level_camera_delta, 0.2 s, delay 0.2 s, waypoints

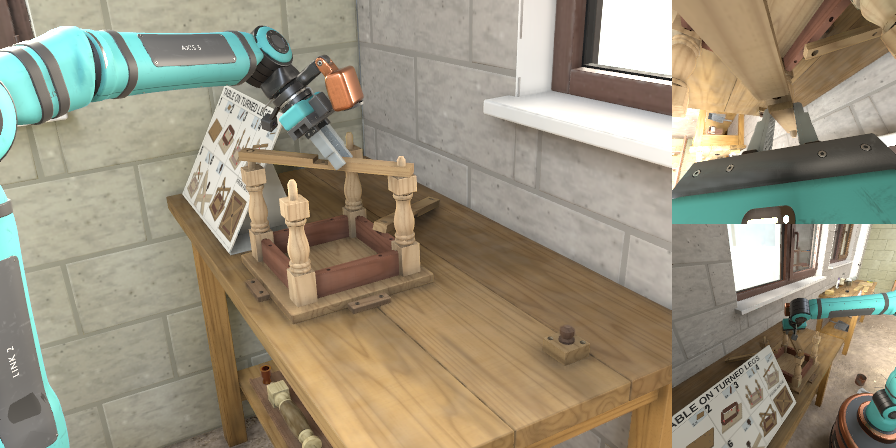R -14 340 1113, 56 80 -21, 35 0 94, 28. Base. Camera 570, -3 39 92, 100 7 0

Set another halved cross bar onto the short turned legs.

R502517499499499499488 B500500500
